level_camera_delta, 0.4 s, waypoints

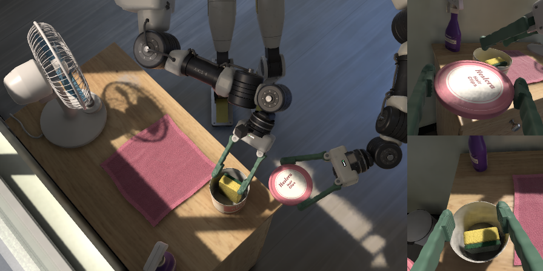R 28 1227 457, -45 62 -64, -82 0 58, 66. L 197 1243 451, -95 19 -26, -27 0 96, 117. Camera 1379, -3 90 43, 100 3 0

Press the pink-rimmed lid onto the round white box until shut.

R496498498500501500464 L488500500500500500491
